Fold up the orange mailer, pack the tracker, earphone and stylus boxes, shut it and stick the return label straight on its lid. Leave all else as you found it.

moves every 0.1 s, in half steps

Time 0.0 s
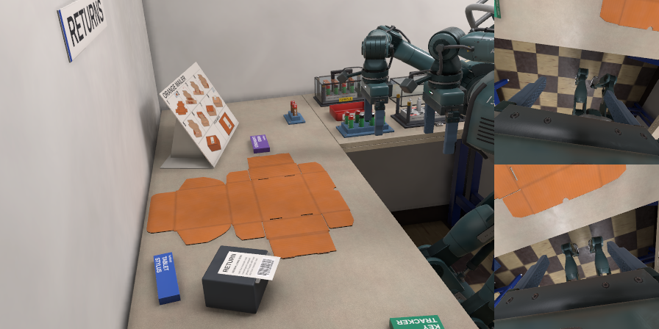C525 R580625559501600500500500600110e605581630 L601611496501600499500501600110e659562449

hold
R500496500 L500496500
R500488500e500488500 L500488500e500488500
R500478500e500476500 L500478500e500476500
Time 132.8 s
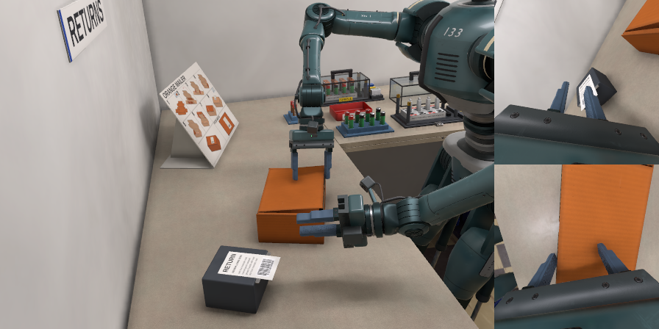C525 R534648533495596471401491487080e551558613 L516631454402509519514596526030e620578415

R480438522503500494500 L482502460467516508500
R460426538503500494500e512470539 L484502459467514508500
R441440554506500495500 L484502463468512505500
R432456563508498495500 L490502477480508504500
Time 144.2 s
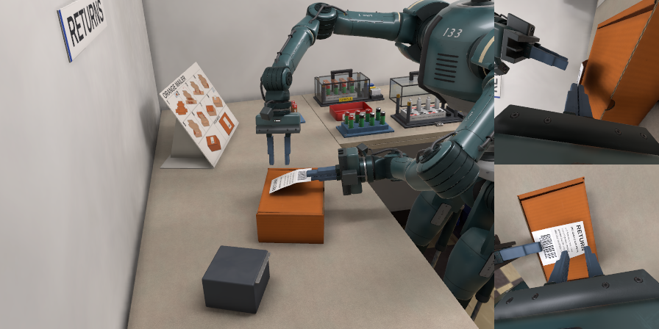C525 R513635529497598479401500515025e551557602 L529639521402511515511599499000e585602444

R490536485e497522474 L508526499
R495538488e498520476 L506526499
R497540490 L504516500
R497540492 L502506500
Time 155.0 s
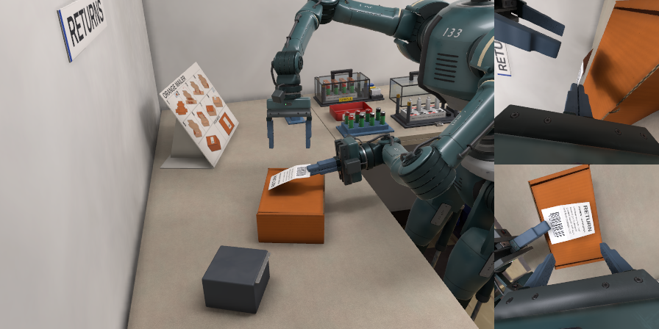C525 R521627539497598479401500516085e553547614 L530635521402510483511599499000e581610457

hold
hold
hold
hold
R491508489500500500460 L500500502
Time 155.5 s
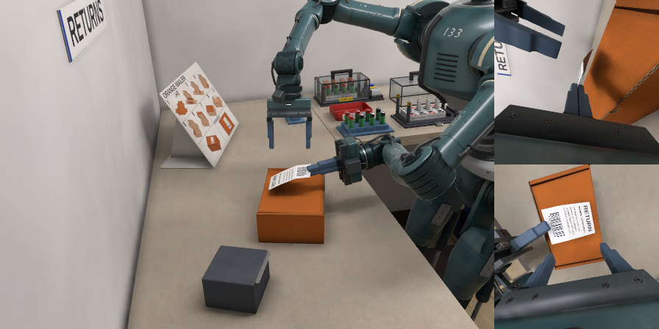C525 R521627539497598479401500516085e553547614 L530635521402510482511599499000e581610457

R480516478500500500460
R475522472500500500460 L502502504
R475520472500500500460
R477522474500500500460 L502506502
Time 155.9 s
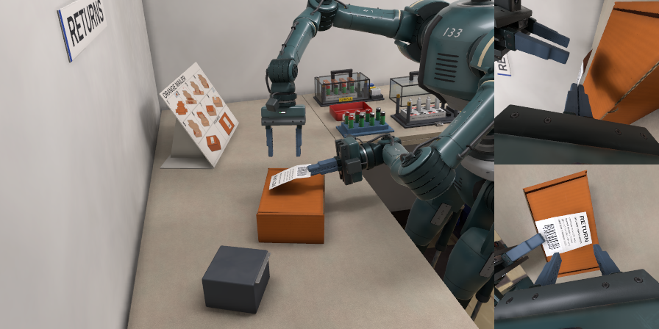C525 R516631533497598480401500516057e552552608 L530635521402510483511599499000e581610458

R479524476500500500460 L502512500
R482530478500500500460 L504522500
R484534482500500500461 L506530499
R490536485e498524476 L508534499500498500500
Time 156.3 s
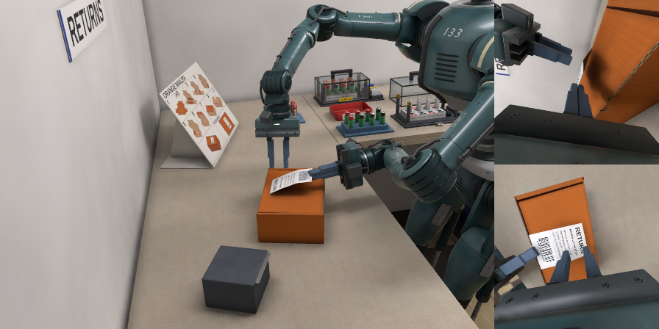C525 R512637529497598480401501516021e550558601 L531639521402510483511599499000e582612458

R495538486e500520480 L508534499
R497540490e498524480 L506522499
R497538492e498524484
R498532496
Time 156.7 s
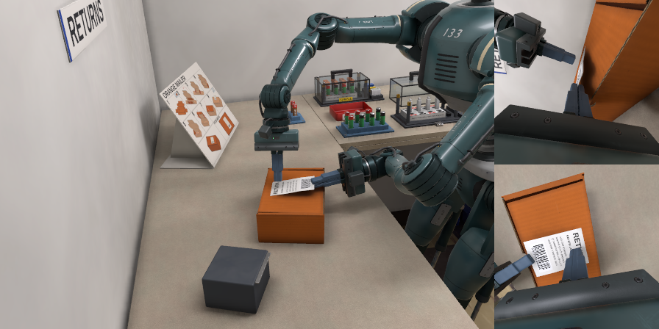C525 R512646526497598480401501515000e550563597 L532644521402510482511599499000e583615460

R500524498
R500522500
R500520500
R498512500
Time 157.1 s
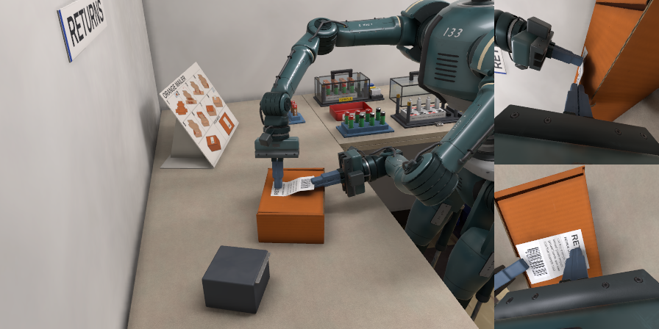C525 R512649526497598479401500516000e550566596 L532644521402510482511599499000e583614460

hold
hold
R498514500 L500496500500500500515
R498516500 L500492500
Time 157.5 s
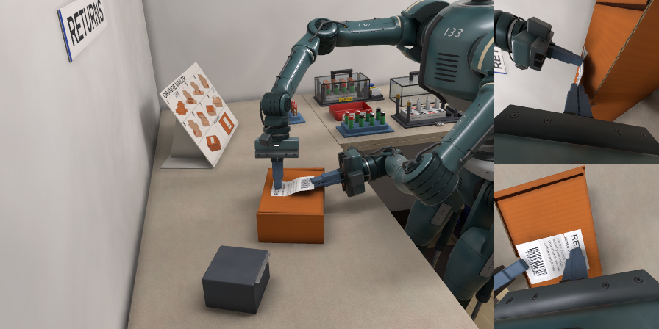C525 R512649526497598479401500516000e550566596 L532643521402510482511599499003e583614460

hold
hold
hold
hold
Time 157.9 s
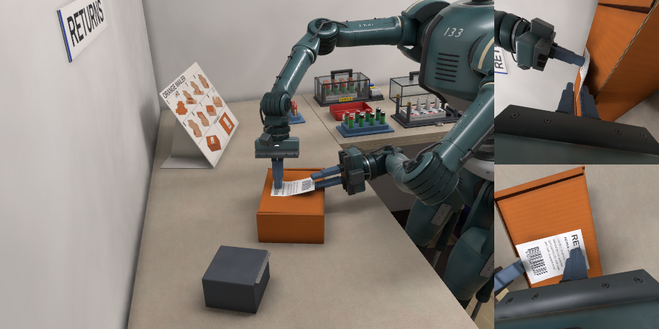C525 R512649526497598479401500516000e550566596 L532643521402510482510599499015e583614459

hold
hold
hold
R500514500
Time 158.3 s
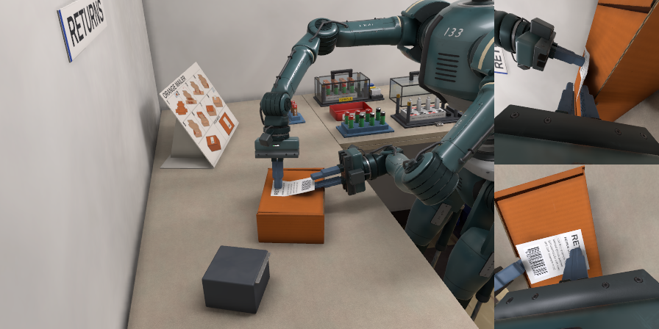C525 R512650526497598479401500516000e550566596 L532643521402510482510599499015e583614459

R500506500
R500496500
R500484500
R500476500 L502498500
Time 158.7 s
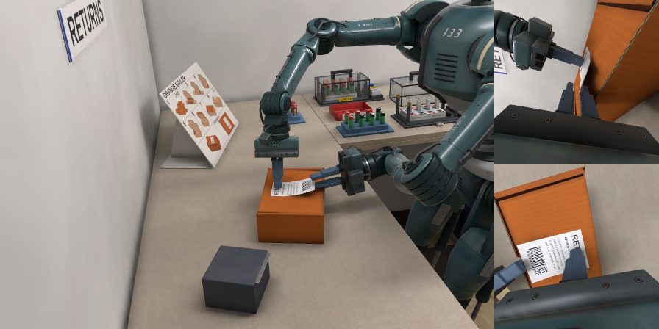C525 R512648526497598480401501516000e550566596 L532643521402510482511599499015e583614459

R506478499 L512498503
R512486499 L521500504
R514488499 L525500505e514518499
R514488499e502480504 L525500505e518520498
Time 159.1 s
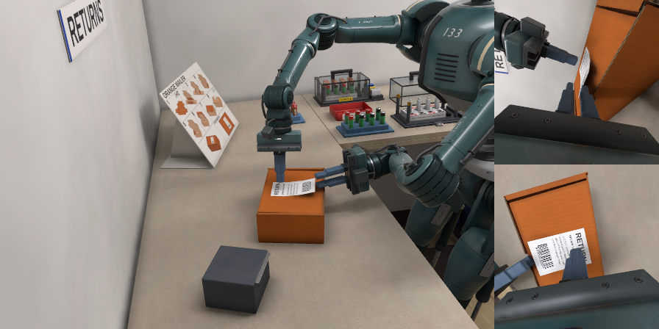C525 R514645526497598480401500516000e550563598 L536642522402510482511599499015e585616459

L516502502e512512499
R504498500
R500502500500500500500
R500500500
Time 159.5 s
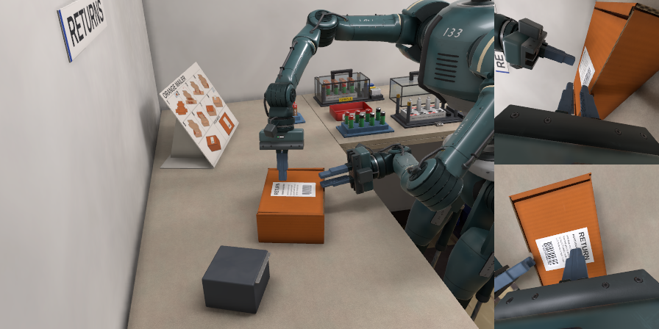C525 R515644526497598480401500515000e550561598 L538643522402510482511599499015e586617459

hold
hold
hold
R516504496 L525488487500506500515e523508473
R534508494 L545474471500510500500e550510442
